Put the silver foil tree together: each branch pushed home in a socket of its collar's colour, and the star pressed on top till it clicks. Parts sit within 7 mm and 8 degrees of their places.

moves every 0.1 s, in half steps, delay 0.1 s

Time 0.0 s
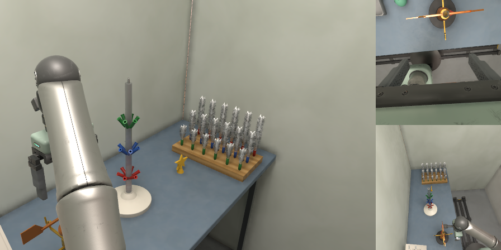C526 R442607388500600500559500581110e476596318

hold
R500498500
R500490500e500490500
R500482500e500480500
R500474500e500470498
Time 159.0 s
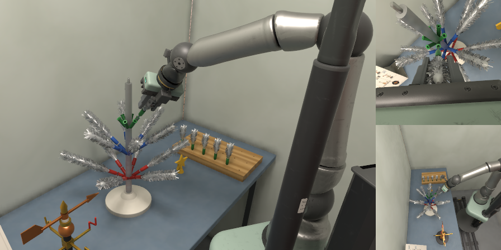C526 R473599474455580540587530538030e573523407

hold
hold
R498502504
R497506506
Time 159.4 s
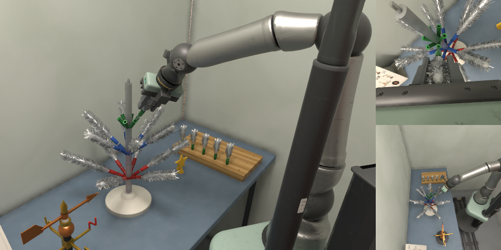C526 R472600475455580540587530538030e572523407

R495510505
R493514505
R491518507
R489520511
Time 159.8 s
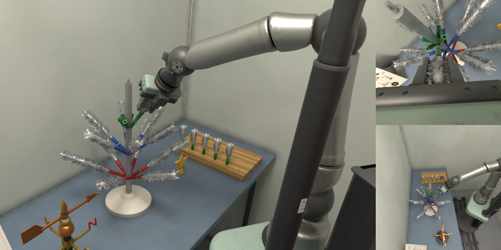C526 R471603476455580540587530538030e570524409

R489518511
R489518509
R493510505
hold
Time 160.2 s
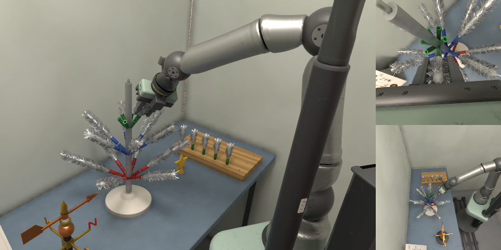C526 R469606478455580540587530538030e568524412

hold
R500504502500500500528
hold
hold
hold
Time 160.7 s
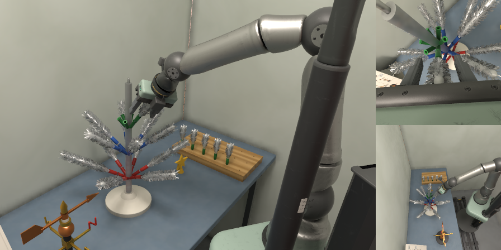C526 R469606478455580540587530538058e567524412

hold
hold
R509480489
R522462485
R536456503
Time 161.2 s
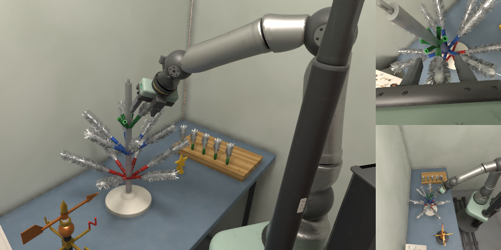C526 R471602476455580540587530538058e571523409

R542462532
R544482564
R545502587500498498500
R546518595499494496500
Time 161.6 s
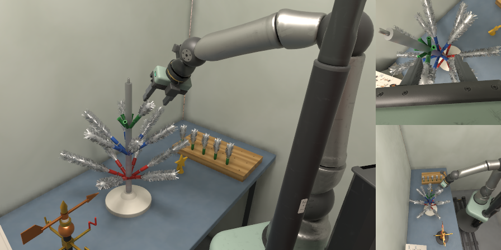C526 R482598491455580539587529540058e573523409

R549526591499490494500
R551532587499486492500
R553538586499484492500
R556542582501484492500
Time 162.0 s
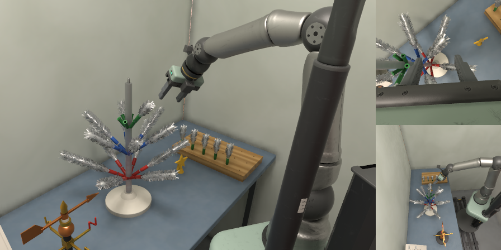C526 R494606510456583534584525548058e569525419

R559546576501486490500
R560552570499486490500
R562554566499484490500
R566556563500484488500e490520559
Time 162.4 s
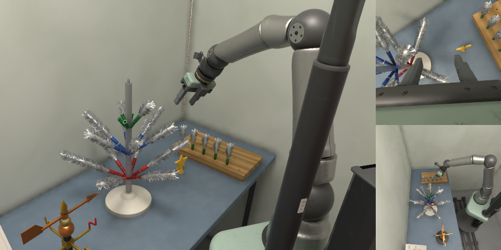C526 R506616524458586529580520557058e567528433

R567560559500484488500
R566564553500484488500
R570568549500484488500
R569568543500484486500
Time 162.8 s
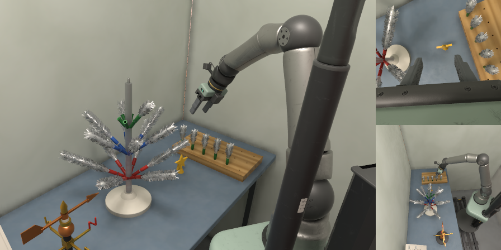C526 R521630536463590523574513566058e567534447

R570572539498484486500
R570574533500484486500
R571578529500484486500
R569578525500484484500
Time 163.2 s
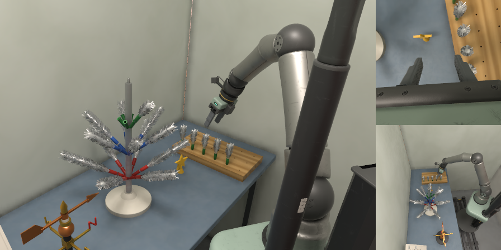C526 R539649544472594517564505576058e569541459

R570580523500486486500
R566580519500488488500
R563580514499492490500
R553576511501496494500
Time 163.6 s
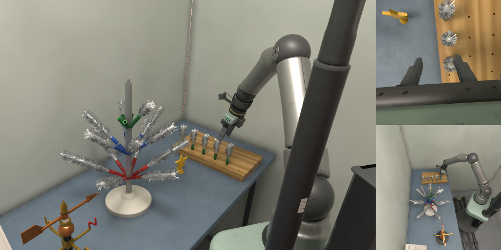C526 R553667548478597515558501581058e573550470

R541568507
R519560507
R497554508500500500500
R487546506
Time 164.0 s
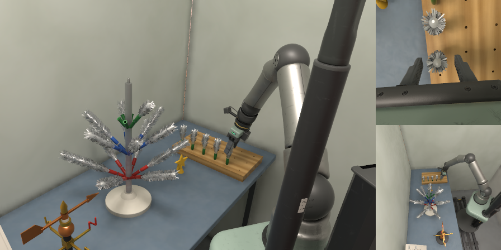C526 R557678550479597515558500582058e576558477

R491534505
R496518501
hold
hold
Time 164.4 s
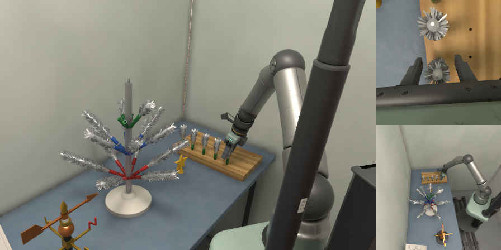C526 R555683550479597515558500582058e575561480

R500500500500500500470
hold
hold
hold
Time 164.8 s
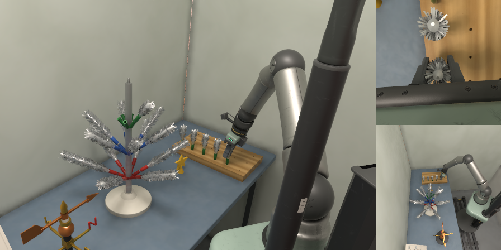C526 R555683550479597515558500582031e575561480

hold
R500500500500500500496
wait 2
R500478500
R500452500
R496432498
R487424494e483458461
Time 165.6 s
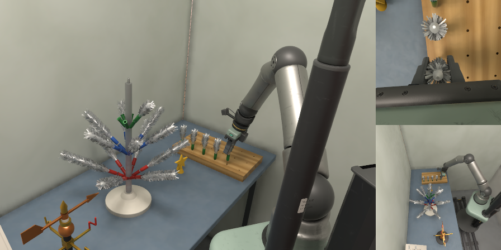C526 R555672550479596515558500582031e575555476

R468418486499500504500e482456455
R447416475499500510500
R436420466498498518500
R431424459497498524500
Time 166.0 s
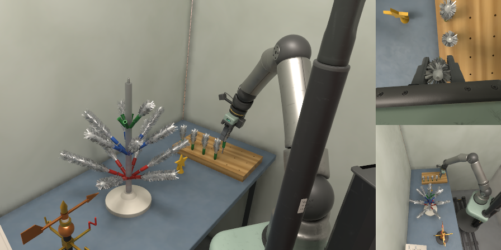C526 R543654544469594514557506582031e573546465

R431426455495500526500
R432428451493500525500
R432430449493500525500
R432432449493500523500
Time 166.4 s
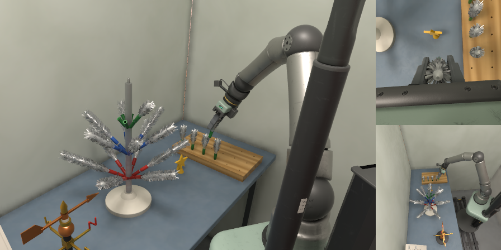C526 R529640534454588511556519581031e575538455

R432432445493502521500
R432432445491502521500
R435430443489502521500
R435432443490504519500
